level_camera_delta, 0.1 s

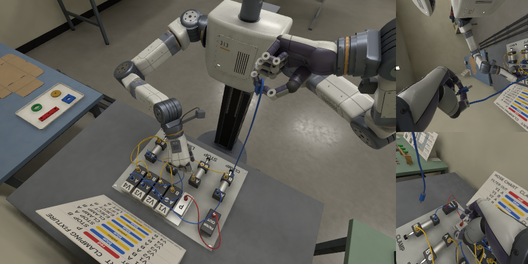R 2 679 323, 34 94 1, 1 0 -100, 20, tips 14 22 124, 15 71 125, 6 43 74, -10 41 66, -21 39 59. L 123 282 305, -77 57 -28, 35 0 -94, 2, tips 20 -33 106, 18 -57 110, 7 -45 62, -10 -43 56, -22 -42 51. Base. Camera 897, 3 82 57, 100 -3 0

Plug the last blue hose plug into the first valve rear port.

R500500500500500500501t500500500i500501500m500500499r500500500l501500500 L500500500500500500498t498493495i503515491m500500500r500500500l501501500 B500500500
